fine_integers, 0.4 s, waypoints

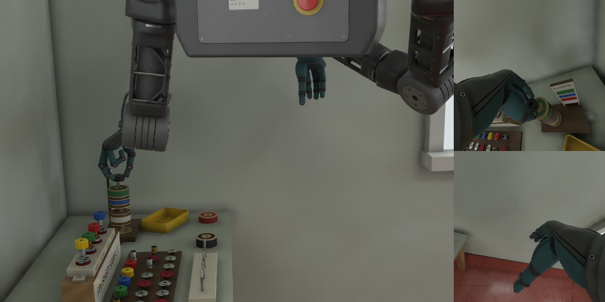R 525 74 367, 0 0 -100, 100 0 0, 96, tips 15 -12 123, 21 106 124, 4 106 125, -13 107 122. L 370 550 176, -1 -1 -100, 67 -75 0, 25, tips 16 -27 124, 23 -67 125, 6 -67 125, -10 -42 56. Base. Camera -1081 -275 591, 92 33 -21, 33 -94 -3
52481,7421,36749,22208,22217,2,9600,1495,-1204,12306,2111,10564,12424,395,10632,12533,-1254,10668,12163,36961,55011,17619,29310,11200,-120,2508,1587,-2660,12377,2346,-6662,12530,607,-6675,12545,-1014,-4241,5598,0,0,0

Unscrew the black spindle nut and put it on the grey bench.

52481,7407,36743,22207,22216,0,9600,1492,-1200,12307,2112,10562,12425,393,10631,12533,-1256,10666,12164,33589,49725,15277,30037,9125,-98,1031,1639,-3526,12188,2262,-6153,12397,604,-6204,12363,-1010,-4166,5663,-11,-3,1
